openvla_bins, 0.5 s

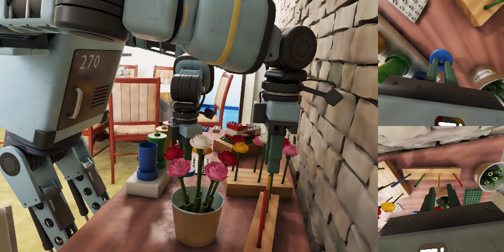R 158 69 514, -4 97 26, -15 25 -96, 28. L -13 105 748, -3 96 27, 43 25 -86, 16. Base. Camera 381, 4 -96 -26

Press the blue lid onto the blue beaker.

128 128 128 128 128 128 66 111 58 112 122 129 125 24 128 128 128
